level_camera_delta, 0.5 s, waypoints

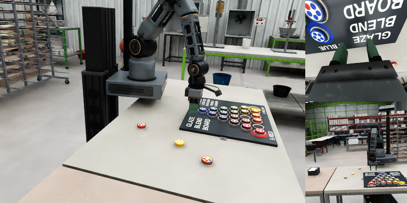R 209 403 1009, 1 100 1, -31 1 -95, 52. Base. Camera 464, 1 35 94, 100 -4 0

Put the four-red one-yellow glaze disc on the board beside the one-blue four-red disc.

R322501430500500500500 B500500500
